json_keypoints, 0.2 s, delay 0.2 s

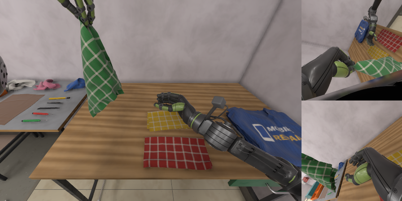R 478 -32 1030, 26 96 -3, 97 -26 1, 35, tips 15 22 124, 21 72 126, 4 72 126, -12 72 121, -28 74 109. L 536 192 1280, 41 -14 -90, 16 98 -8, 0, tips 12 -45 123, 22 -48 125, 5 -53 128, -13 -47 122, -28 -49 109. Base. Head 0 36. Camera 125 0 1295, 80 0 -60, 0 -100 0
{"right": {"points": [446.5, -147.7, 1034.2, 451.5, -24.8, 1029.8, 504.4, -39.2, 1030.3], "thumb": [15.0, 21.9, 124.5], "index": [20.6, 71.6, 125.8], "middle": [3.7, 71.9, 125.6], "ring": [-12.3, 72.1, 121.3], "little": [-27.6, 73.8, 108.8]}, "left": {"points": [486.9, 209.3, 1387.9, 537.6, 201.9, 1278.9, 534.3, 182.3, 1280.6], "thumb": [11.7, -45.1, 123.4], "index": [21.9, -48.3, 125.0], "middle": [4.9, -52.6, 127.6], "ring": [-12.7, -46.8, 122.0], "little": [-27.6, -48.8, 109.2]}, "base": [0.0, 0.0, 0.000], "head": [0.000, 0.628]}

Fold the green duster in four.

{"right": {"points": [473.1, -123.6, 1030.9, 475.3, -1.1, 1028.0, 524.5, -12.3, 1028.3], "thumb": [15.1, 24.2, 124.4], "index": [20.6, 68.9, 125.9], "middle": [3.7, 70.4, 125.1], "ring": [-12.3, 70.1, 121.3], "little": [-27.6, 71.8, 108.8]}, "left": {"points": [486.7, 209.2, 1387.9, 537.5, 201.9, 1279.0, 534.2, 182.2, 1280.6], "thumb": [20.4, -82.8, 99.6], "index": [18.0, -26.6, 112.8], "middle": [5.0, -35.6, 118.2], "ring": [-12.7, -46.7, 122.0], "little": [-27.9, -48.4, 109.1]}, "base": [0.1, -0.3, 0.000], "head": [0.000, 0.630]}
